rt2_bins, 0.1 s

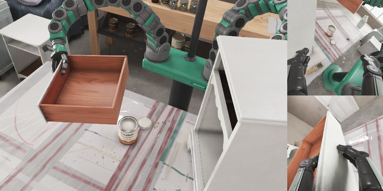R 788 -378 409, 69 62 -38, 24 -69 -69, 19, tips 0 -16 145, 12 12 145, -12 27 147. L 361 300 425, 41 -67 -62, -61 -71 36, 126, tips 0 75 145, 12 -74 147, -12 -74 147. Camera 1420 361 1192, -64 -31 -71, -48 88 5

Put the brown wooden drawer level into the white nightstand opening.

0 129 144 139 128 128 128 248 128 128 128 128 129 129 128 128 128 128 128 128 128 128 128 0 128 128 128 128 128 128 128 128 128
